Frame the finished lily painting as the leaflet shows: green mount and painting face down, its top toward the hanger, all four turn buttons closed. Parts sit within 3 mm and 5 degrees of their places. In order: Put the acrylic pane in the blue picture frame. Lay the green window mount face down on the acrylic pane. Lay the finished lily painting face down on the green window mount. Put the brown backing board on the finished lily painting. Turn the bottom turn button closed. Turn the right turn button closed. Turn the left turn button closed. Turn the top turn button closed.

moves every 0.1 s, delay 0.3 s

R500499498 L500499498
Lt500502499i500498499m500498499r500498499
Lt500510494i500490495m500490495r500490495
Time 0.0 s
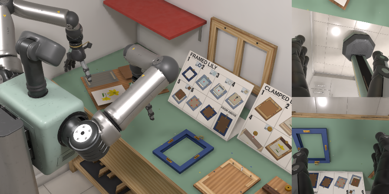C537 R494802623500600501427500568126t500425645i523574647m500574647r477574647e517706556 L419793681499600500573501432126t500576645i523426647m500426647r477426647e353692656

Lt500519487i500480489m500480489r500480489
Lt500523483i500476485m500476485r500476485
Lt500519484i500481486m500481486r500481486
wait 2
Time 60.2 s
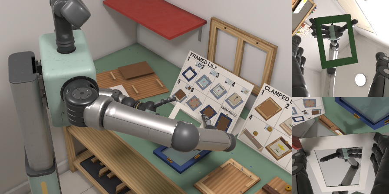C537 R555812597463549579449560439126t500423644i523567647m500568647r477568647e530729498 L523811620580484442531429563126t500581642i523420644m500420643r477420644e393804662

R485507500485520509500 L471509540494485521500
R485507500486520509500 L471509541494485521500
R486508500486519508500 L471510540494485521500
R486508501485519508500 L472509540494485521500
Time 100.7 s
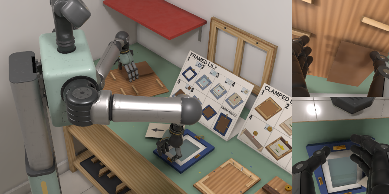C537 R527844595484599505432485572042t500470645i523529647m500529647r477529647e536730531 L473845756508600504438501579116t500570645i523435647m500436647r477436647e437803671

Rt500487500i500512500m500512500r500512500 L530494456499482499500t500489500i500511500m500511500r500511500
Rt500487500i500512500m500511500r500512500 L534494457499482499500t500488500i500511500m500510500r500510500
Rt500488500i500511500m500511500r500511500 L535495458498483499500t500489500i500505500m500505500r500505500
Rt500487499i500511499m500511499r500511499 L535497458498484499500t500489499i500504500m500504500r500504500
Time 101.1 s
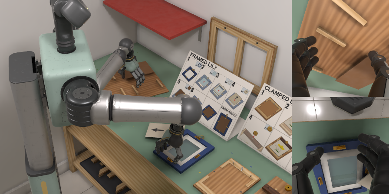C537 R527844595484599505432485572071t500456645i523544647m500544647r477544647e536730531 L482843736510599507419504558099t500565645i523448647m500449647r477449647e432808656

Rt500489499i500511499m500512499r500511499 L534499456498485499500t500489499
Rt500487500i500512500m500512500r500512500 L533499455499486500500t500499500m500501500r500501500
Rt500488500i500508501m500511500r500511500 L532500455499487500500t500492500i500507500m500506500r500506500
Rt500490500i500511499m500510499r500510499 L531502455499487500500t500499500i500501500m500501500r500501500
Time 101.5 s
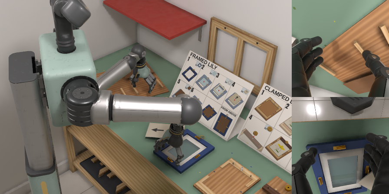C537 R527845595484599505432485572099t500441646i523558647m500558647r477558647e536730531 L498841717509599508406506535078t500553645i523457647m500457647r477457647e428809655

Rt500490498i500511497m500510497r500510497 L530503454499487500500t500495500
Rt500490496r500508497 L529505453499488500500t500497500m500498500r500498500
L528506454499489499500t500497500
Rt500496498i500502499m500502499 L525507457499490499500
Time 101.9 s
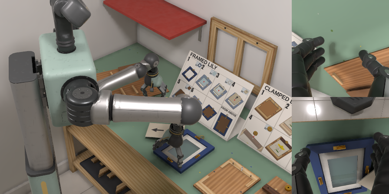C537 R527844595484599505432485572125t500429645i523570647m500571647r477571647e536730531 L511842700507599509402505517068t500547645i523461647m500461647r477461647e429808658

Ri500501499 L520508465499492500500
L513508476499494500500
L505506488
L501503497
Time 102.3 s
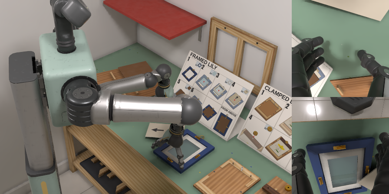C537 R527844595484599505432485572126t500419642i523579644m500579644r477580644e536730531 L525845678504599510400504497066t500544645i523460646m500459647r477460647e436807659

hold
L499499500
hold
hold
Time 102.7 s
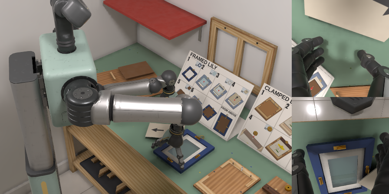C537 R527844595484599505432485572126t500418642i523580643m500580644r477580644e536730531 L529848671503600509400504492066t500543645i523460646m500459647r477460647e439806658

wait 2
R499499500
L499500500
hold
L499499500
hold
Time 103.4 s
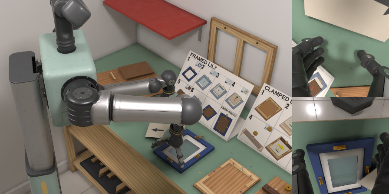C537 R527844595484599505432485572126t500418642i523580643m500580644r477580644e536730531 L529848671504600509400504492066t500543645i523460646m500459647r477460647e439806658

hold
L498502498
L496506496
L494511493500500501500
L493513492
L494512491
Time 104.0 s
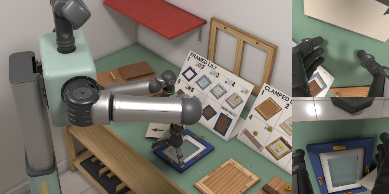C537 R527844595484599505432485572126t500418642i523580643m500580644r477580644e536730531 L529849671504600509400504492066t500543645i523460646m500459647r477460647e439806657

L495508491
L497503490
L497500488499500500500
L497500487
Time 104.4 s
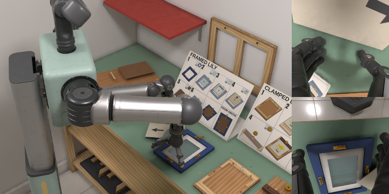C537 R527844595484599505432485572126t500418642i523580643m500580644r477580644e536730531 L526854668503600509400503492066t500543645i523460646m500459647r477460647e436807656

L497500486
L496499487
L496498488
L497499487
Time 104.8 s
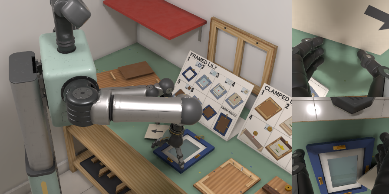C537 R527844595484599505432485572126t500418642i523580643m500580644r477580644e536730531 L525855663503600508400503492066t500543645i523459646m500459647r477460647e435807655

L497499488
L497499488
L497498488
L498498489
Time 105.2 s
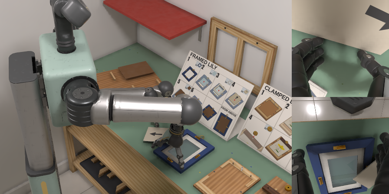C537 R527844595484599505432485572126t500418642i523580643m500580644r477580644e536730531 L524855657503600508400503492066t500543645i523459646m500459647r477460647e434808654

L498498492
hold
L499499500
hold
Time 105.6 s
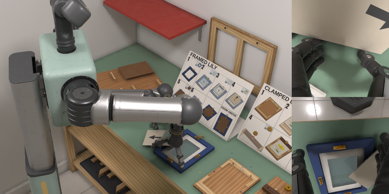C537 R527844595484599505432485572126t500418642i523580643m500580644r477580644e536730531 L523855652502600508400503492066t500543645i523459646m500459647r477460647e433808654

hold
R501498500500498500500 L500495503t500501500i500498500m500498500r500498500
R502496500500494499500 L500490507t500504500i500495500m500495500r500495500
R505493501499489499500 L498486516500502500500t500507500i500492500m500492500r500492500
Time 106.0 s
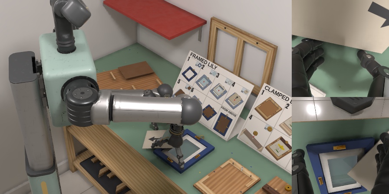C537 R527844595484599505432485572126t500418642i523580643m500580644r477580644e536730531 L523855652502600508400503492066t500543645i523459646m500459647r477460647e433808654

R507491503499485499500 L495483526501505499500t500510500i500490500m500490500r500490500
R508489506498480498500 L491482537501508499500t500512500i500489500m500489500r500489500
R508489507498478498500e499483526 L488483544500511499500t500512500i500488500m500488500r500488500
R506489510498477498500 L485485546500512499500t500513500i500488500m500488500r500488500
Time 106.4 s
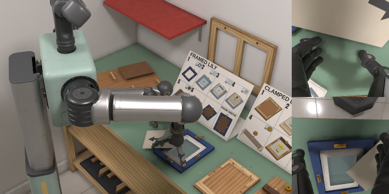C537 R529843595484599503426486566126t500418642i523580643m500580644r477580644e536728533 L523851655503600508400503493073t500546645i523455647m500455647r477455647e433808656

R505490511498477497500 L483486546501512499500t500511500i500489500m500489500r500488500e491501502
R503492513497477497500 L480489546501513499500t500513500i500489500m500489500r500489500e492501501
R502494515497477497500 L478491546502513499500t500512500i500490500m500491500r500491500e493502497
R500495518497477497500 L475493544502513499500t500508500i500493500m500493500r500494500e494502494
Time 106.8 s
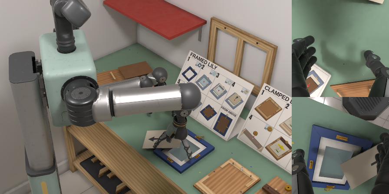C537 R532838598487599496408490539126t500418642i523580643m500580644r477580644e535721543 L519844674506600507400505508101t500559645i523441647m500441647r477441647e429808656

R498496520497477497500e488500534 L472496543502513500500
R496498522496477497500e488505533 L469498541503513500500
R494500523496478496500e488509531 L468501538503513500500
R493500525496478496500e485511532 L467503538502512501500
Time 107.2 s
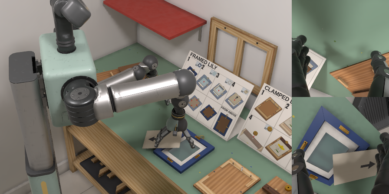C537 R534836605495599488400495505126t500418642i523580643m500580644r477580644e531717556 L509840694510599507404507528126t500573645i523428647m500428647r477428647e425809654

R492501525496477497500e484512531 L467504538502512501500
R491502526496477497500e482513530 L468505540502513502500e503499499
R491503525496477497500e482513528 L471505541502513502500e510498509
R492504523496477498500e481513525 L474505543501514502500
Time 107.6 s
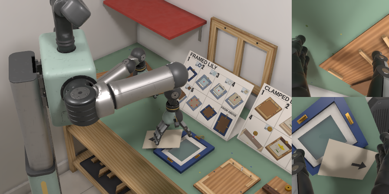C537 R532836616505598482404499471126t500418642i523580643m500580644r477580644e525720570 L495841712511599507411507546126t500574645i523427647m500426647r477427647e424810650

R494503521497477499500e483508521 L477504544501514503500
R496502516498477500500e489507514 L481503545501514503500
R499501511498477500500e494508507 L484502547500514503500
R502501505498477501500e499507501 L487502547500513504500
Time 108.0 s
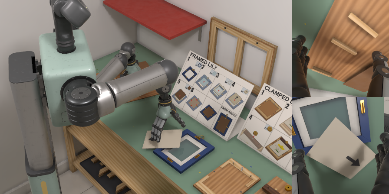C537 R528837626514597479418499443126t500418642i523580643m500580644r477580644e517725582 L484843728511599507421505561126t500574645i523427647m500426647r477427647e429809653

R504501501499477503500e504501495 L489501548500513504500
R507500497500478504500e509499489 L492500549499514503500
R508500494501479504500e514504481 L494499547498514503500
R508502491502483503500e515506479 L496498542499511503500
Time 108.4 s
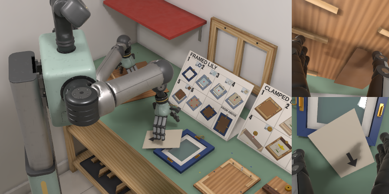C537 R528838633521596482447496416126t500418642i523580643m500580644r477580644e514728585 L475846751507600504438501578126t500574645i523427647m500426647r477427647e435805668

R506503491502488503500e512508482 L498498534499509502500
R503503495501493502500e506509489 L499498523500507501500
R501502498e501506497 L499497514500504500500
Re499503501
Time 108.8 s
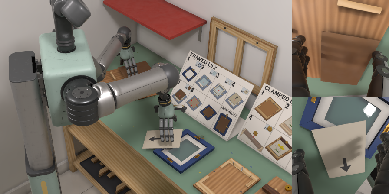C537 R532839631521597489475494403126t500418642i523580643m500580644r477580644e520729578 L472846772502600500454501589126t500574645i523427647m500426647r477427647e438794688

R499499499 L499498501
hold
hold
hold
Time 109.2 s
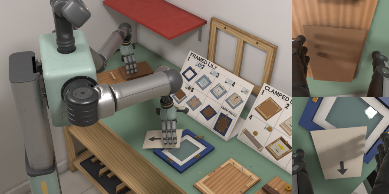C537 R533840630520598491482494402126t500418642i523580643m500580644r477580644e522731575 L472846780501600498461502592126t500574645i523427647m500426647r477427647e439789696

hold
L500498498
hold
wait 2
R501505498
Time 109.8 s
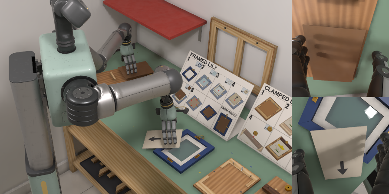C537 R533840630520598491481494402126t500418642i523580643m500580644r477580644e522731575 L472846780501600499461502592126t500574645i523427647m500426647r477427647e439789696

R502512497501500500500
R503519496
R505521496e497523498
R503517497e497522497
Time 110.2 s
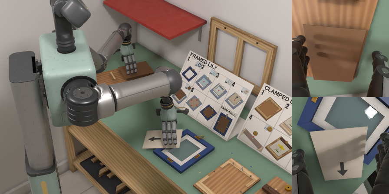C537 R533842630520598491481494402126t500418642i523580643m500580644r477580644e522732575 L472846780501600499461502592126t500574645i523427647m500426647r477427647e439789696

R501511497e497515499
Re498507500
R499500499
hold
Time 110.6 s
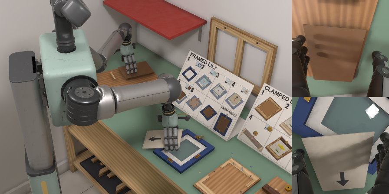C537 R535850629519598491481495402126t500418642i523580643m500580644r477580644e521739574 L472846780501600499461502592126t500574645i523427647m500426647r477427647e439788696

hold
hold
hold
R500499498
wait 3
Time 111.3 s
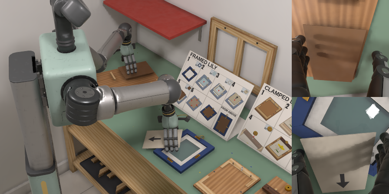C537 R535851629520598491481495402126t500418642i523580643m500580644r477580644e521741574 L472846780501600499461502592126t500574645i523427647m500426647r477427647e439788696

Rt500507503i500496502m500495502r500494503
R500500498t500509503i500495503m500494503r500493503
Rt500507503i500495503r500493503
Rt500502501i500495502m500496501r500495501
Ri500494501m500496500r500495500
Rt500501500m500494500r500499500
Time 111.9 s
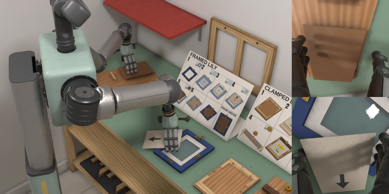C537 R535851629520598491481495402126t500423644i523577645m500576645r477576646e521741573 L472846780501600499461502592126t500574645i523427647m500426647r477427647e439788696

Rt500498499i500499500m500494500r500501500
Rt500501501i500499501m500499501r500498501
R499499499t500506503i500497501m500498501r500495501
Rt500512505i500495502m500497502r500493502
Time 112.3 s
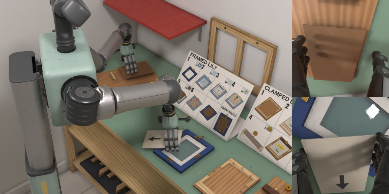C537 R535851629520598491481495402126t500423644i523571646m500570646r477571646e521741573 L472846780501600499461502592126t500574645i523427647m500426647r477427647e439788696

Ri500494502m500495502
Rt500511504m500494502r500494502
hold
Ri500494501
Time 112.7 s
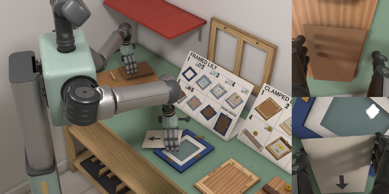C537 R535851629520598491481495402126t500424645i523571647m500570647r477570647e521741573 L472846780501600499461502592126t500574645i523427647m500426647r477427647e439788696

hold
R499498499
R499496499
R499492499
R500488498
R500484498
R499482499
R499482499
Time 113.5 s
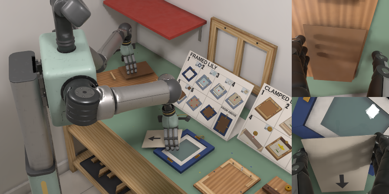C537 R535850629520598491481495402126t500425645i523570646m500570647r477569647e521740573 L472846780501600499461502592126t500574645i523427647m500426647r477427647e439788696

R499485499
R499489499
R499493499
hold
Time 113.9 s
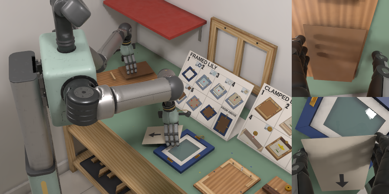C537 R535843629520598491481495402126t500425645i523570646m500570647r477569647e523736572 L472846780501600499461502592126t500574645i523427647m500426647r477427647e439788696

hold
hold
R499499498500501500500
R499499497501503501500
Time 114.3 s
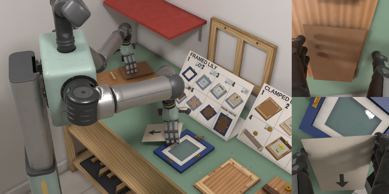C537 R535840629520598491481495402126t500425645i523570646m500570647r477569647e524734571 L472846780501600499461502592126t500574645i523427647m500426647r477427647e439788696

R498499495501507501500
R498498493501511501500i500493502
R497498492501514502500
R497498491501516503500
R497498490501518503500e502497496
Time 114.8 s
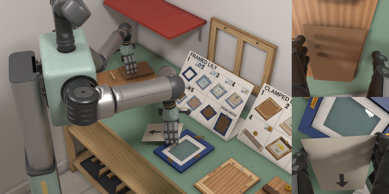C537 R535840628518598491476495403126t500425645i523570646m500570647r477569647e524734570 L472846780501600499461502592126t500574645i523427647m500426647r477427647e439788696

R497497489502518502500e504494494
R497497489502518502500e504499493
R497498489502519502500e504499491
R497499489502519502500e504497492
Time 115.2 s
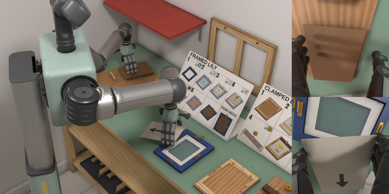C537 R534839625512599489453496412126t500425645i523570646m500570647r477569647e525735568 L472846780501600499461502592126t500574645i523427647m500426647r477427647e439788696

R496499489501518502500e503499492 L499499498
R496498489501518502500
R496498489502519501500
R497499489502519501500e504498490
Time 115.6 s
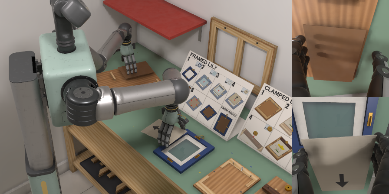C537 R533839620506599489430497428126t500425645i523570646m500570647r477569647e528733563 L472846780501600499461502592126t500574645i523427647m500426647r477427647e439789696

R497499489501518501500e503494493
R497499490501518500500
R496500490501518500500
R496499489500518500500
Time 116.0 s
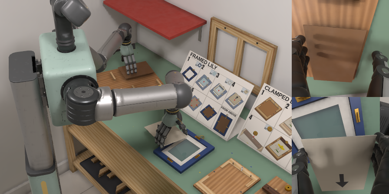C537 R531839616501600490413497451126t500425645i523570646m500570647r477569647e530733558 L472846780501600499461502592126t500574645i523427647m500426647r477427647e439788696

R496499489500518501500
R497500489500519500500e503497493
R496500489500519500500e503494494
R497500490500518500500e502500493
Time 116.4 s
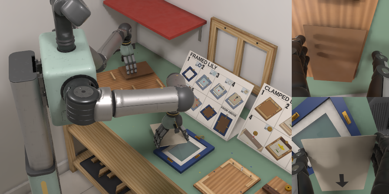C537 R530839612499600491403497477126t500425645i523570646m500570647r477569647e531734553 L472846780501600499461502592126t500574645i523427647m500426647r477427647e439788696

R497500490499518501500
R496501489499518501500
R496501489499518500500e501502492
R497501489499518501500t500509503i500492502m500495501e502495497
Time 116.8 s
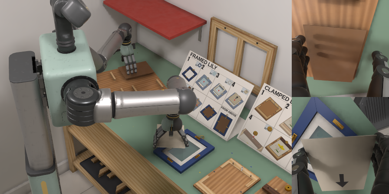C537 R529839608496600492400497506126t500425645i523570646m500570647r477569647e533734549 L472846780501600499461502592126t500574645i523427647m500426647r477427647e439789696

R497501489498519501500
R497501490498519501500
R496501490499518502500e501502492
R496501489499517502500e502496495
